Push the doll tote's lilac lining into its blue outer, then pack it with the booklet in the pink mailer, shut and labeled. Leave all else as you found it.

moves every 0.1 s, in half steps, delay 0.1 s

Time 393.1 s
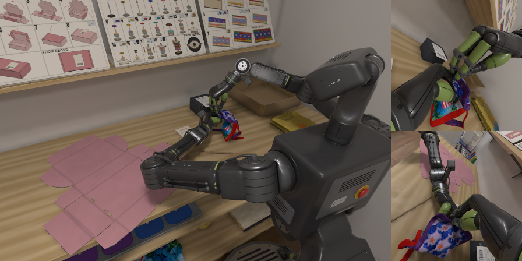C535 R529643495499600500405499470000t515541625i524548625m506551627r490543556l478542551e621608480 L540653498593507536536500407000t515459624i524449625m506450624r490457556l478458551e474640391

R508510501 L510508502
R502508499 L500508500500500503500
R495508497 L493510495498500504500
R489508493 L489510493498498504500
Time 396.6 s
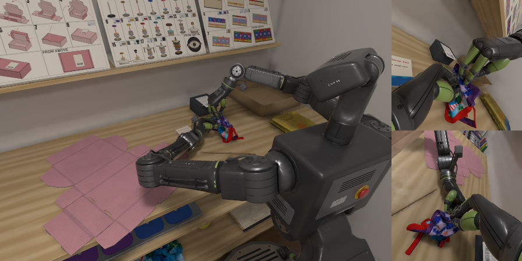C535 R530651496513599504405514471000t515541625i524548625m506551627r490543556l478542551e615607478 L531660494592514536536501407000t515459624i524449625m506450624r490457556l478458551e470634387

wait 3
R506498500
R511500501500500503500
R518502503498500507500
R524504506498500510500
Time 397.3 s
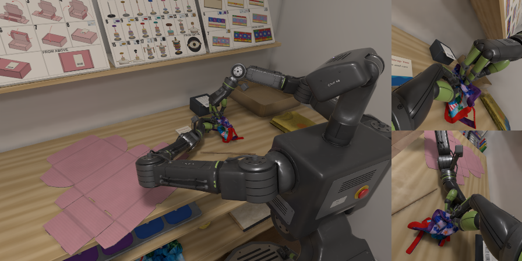C535 R531651496511599504405511470000t515541625i524548625m506551627r490543556l478542551e618608479 L531660494592514536536501407000t515459624i524449625m506450624r490457556l478458551e470634387

R526506509496500514500
R526510509494500518500
R522512508492500522500
R521516506492500525500
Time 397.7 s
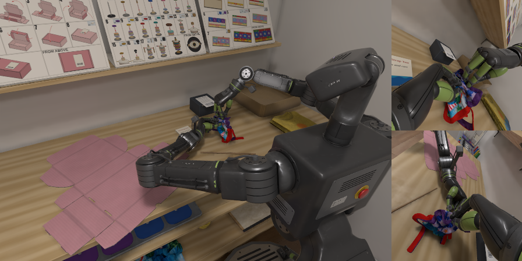C535 R536654498498600500405498470000t515541625i524548625m506551627r490543556l478542551e628614481 L531660494592514536536501407000t515459624i524449625m506450624r490457556l478458551e470634387

R521518506492500528500
R517518504492500528500
R513516503494500521500
R506510500496500514500
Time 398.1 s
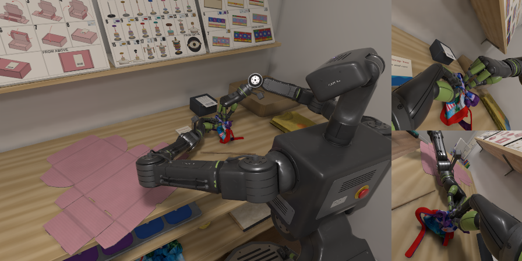C535 R538657499481598494406480471000t515541625i524548625m506551626r490543556l478542551e636622482 L531660494592514536536501407000t515459624i524449625m506450624r490457556l478458551e470634387

R503504500
hold
hold
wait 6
R502498499500500506500
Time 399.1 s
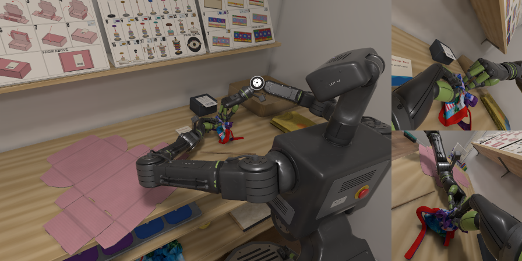C535 R538659499477597493407476471000t515541625i524548625m506551626r490543556l478542551e639626481 L531660494592514536536501407000t515459624i524449625m506450624r490457556l478458551e470634387

R502498499496500511500
R503500497492500522500e517526496
R504502499490498529500
R504502499492500531500
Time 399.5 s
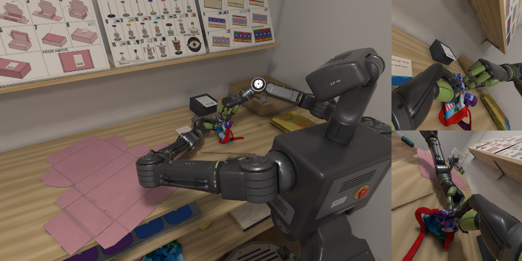C535 R538659499465593490411464472000t515541625i524548625m506551626r490543556l478542551e642631480 L531660494592514536536501407000t515459624i524449625m506450624r490457556l478458551e470634387

R503502500492500531500
R503502500492500525500
R502502499494500515500
R502498499498500507500
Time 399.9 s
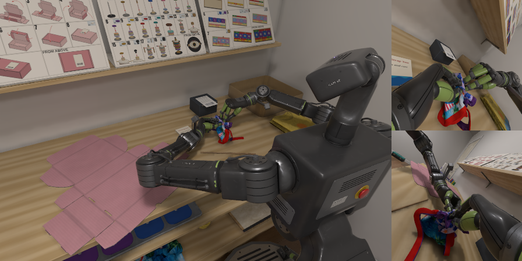C535 R538659499449585485419447475000t514541625i524548625m506551626r490543556l478542551e645639478 L531660494592514536536501407000t515459624i524449625m506450624r490457556l478458551e470634387

hold
hold
hold
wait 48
R500502497
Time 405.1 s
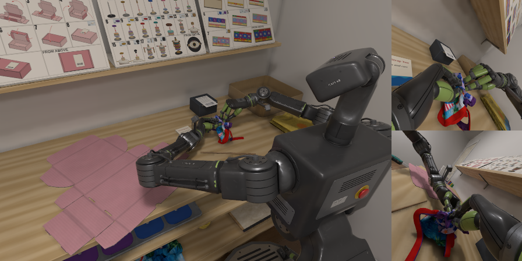C535 R538659499447583484421444475000t514541625i524548625m506551626r490543556l478542551e645640477 L531660494592514536536501407000t515459624i524449625m506450624r490457556l478458551e470634387

R500506497
R500510497
R502514499
R502518499
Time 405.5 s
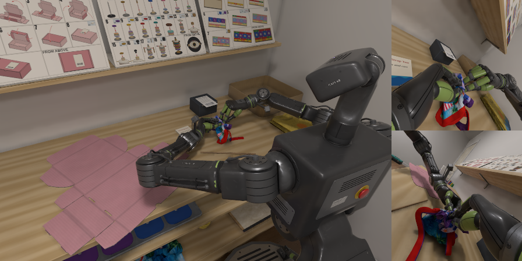C535 R537661499446583484421444475000t514541625i524548625m506551626r490543556l478542551e645641477 L531661494592514536536501407000t515459624i524449625m506450624r490457556l478458551e470634387

R502520499
R502518499
R500516497
R500512497
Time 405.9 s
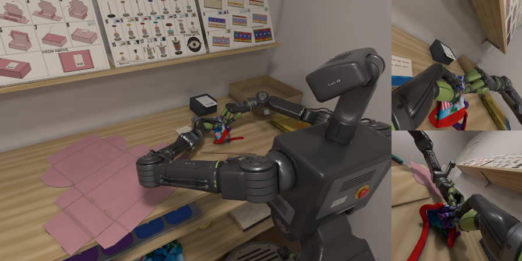C535 R538665499447583484421444475000t514540625i524548625m506551626r490543556l478542551e645643476 L531660494592514536536501407000t515459624i524449625m506450624r490457556l478458551e470634387

R502508499
hold
hold
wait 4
R500500497 L502496499
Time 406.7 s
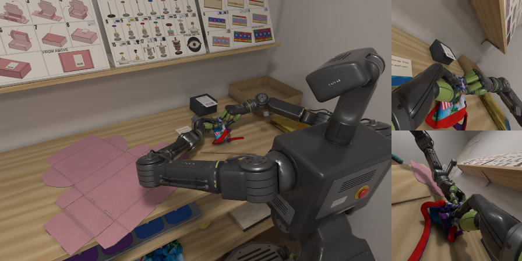C535 R538667499447583484421444475000t514541625i524548625m506551626r490543556l478542551e644644476 L531660494592514536536501407000t515459624i524449625m506450624r490457556l478458551e470634387

R500502497498500501500 L500492497
R500504497500500503500 L500488497
R499506496500500503500 L500484497
R500508494498500504500 L499482498
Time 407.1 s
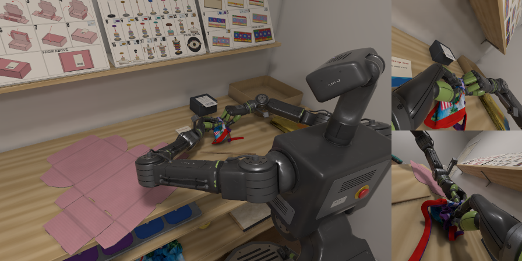C535 R537668498446582484422443475000t514541625i524548625m506551626r490543556l478542551e644645475 L531659494592514536536501407000t515459624i524449625m506450624r490457556l478458551e469633387

R499508496 L499482498
R500506497500500503500 L500486497
R500502497 L502492499
L502494499
